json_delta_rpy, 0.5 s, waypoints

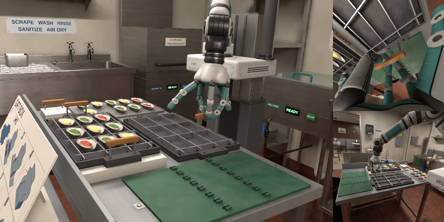R 534 433 125, 13 7 -99, 12 99 8, 13, tips 0 -15 146, 111 -36 129, 9 12 149, -8 12 149, -111 -36 130. Base. Camera 1187 1079 377, -59 -77 -26, -80 60 3

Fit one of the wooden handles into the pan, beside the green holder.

{"arm": {"position": {"x": -11.4, "y": 25.0, "z": -39.0}, "rotation": {"roll": 0.7, "pitch": 0.0, "yaw": 0.0}, "grip": 0.00, "thumb": {"thumb_x": 0.0, "thumb_y": 3.8, "thumb_z": -1.9}, "index": {"index_x": 0.4, "index_y": -0.2, "index_z": -0.4}, "middle": {"middle_x": -1.1, "middle_y": -4.2, "middle_z": -1.7}, "ring": {"ring_x": 0.6, "ring_y": -2.8, "ring_z": -1.1}, "little": {"little_x": -0.8, "little_y": -0.2, "little_z": -0.8}}, "base": {"forward": 0.0, "left": 0.2, "turn_left": 0.0}}
